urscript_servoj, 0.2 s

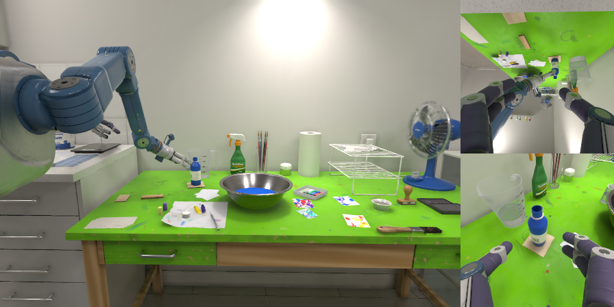R joints 119 -5 89 70 37 57, 711 -323 124, 60 -54 -59, -67 -74 0, 80, tips 0 -49 145, 12 48 147, -12 48 147. L joints 118 -7 52 -120 75 -21, 675 -28 269, -6 -81 -59, 100 -7 0, 70, tips 0 44 145, 12 -43 147, -12 -43 147. Torso joints 702. Camera -501 -579 419, 98 3 -20, 3 -100 0
servoj([2.0729, -0.0789, 1.5493, 1.2269, 0.6377, 0.9957]) # right
rq_move(93) # right
set_thumb([0.000, -0.049, 0.145]) # right
set_index([0.012, 0.048, 0.147]) # right
set_middle([-0.012, 0.048, 0.147]) # right
servoj([2.0514, -0.1190, 0.9113, -2.0893, 1.3095, -0.3667]) # left
rq_move(114) # left
set_thumb([0.000, 0.044, 0.145]) # left
set_index([0.012, -0.043, 0.147]) # left
set_middle([-0.012, -0.043, 0.147]) # left
set_torso([0.702])

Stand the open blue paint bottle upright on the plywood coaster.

servoj([2.1090, -0.1026, 1.5945, 1.2430, 0.6362, 1.0082]) # right
rq_move(92) # right
set_index([0.012, 0.049, 0.147]) # right
set_middle([-0.012, 0.049, 0.146]) # right
servoj([2.0508, -0.1194, 0.9088, -2.0890, 1.3087, -0.3656]) # left
